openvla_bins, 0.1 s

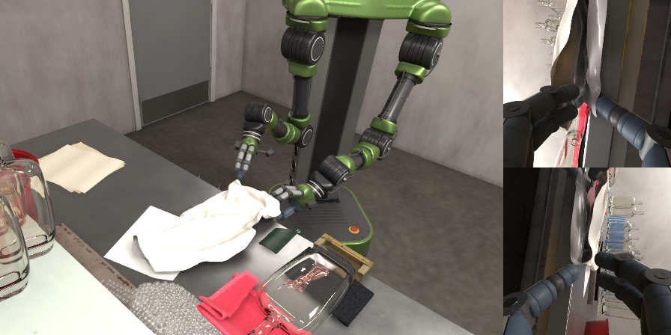R -33 12 1102, -19 63 -75, 18 -73 -66, 15, tips 0 -17 145, 12 16 146, -12 16 146. L 58 111 1012, -80 18 -57, -15 86 49, 17, tips 0 18 146, 12 -16 147, -12 -16 147. Camera 1403, 7 -83 -55

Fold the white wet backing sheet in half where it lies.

128 128 128 128 128 128 31 128 128 128 128 128 128 128 128 128 132 126 130 128 128 128 31 128 127 128 128 129 128 128 129 128
